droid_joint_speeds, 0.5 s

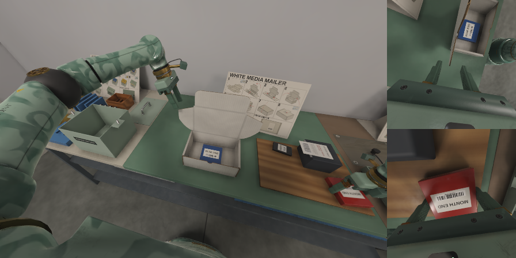R joints 37 54 -27 66 91 -103 18, 460 -538 872, 1 0 -100, 15 -99 0, 101. L joints 95 37 -85 68 137 -102 -27, 578 209 1097, -1 -34 -94, -100 -1 1, 45. Torso joints 385. Base. Head 14 46. Camera 129 20 1424, 68 17 -72, 25 -97 0

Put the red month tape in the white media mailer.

[0.09, 0.16, 0.00, 0.25, 0.28, -0.31, 0.29, 0.18, 0.00, 0.00, 0.00, 0.00, 0.00, 0.00, 0.00, 0.59, 0.000, 0.000, 0.000, 0.000, 0.00, 0.00]
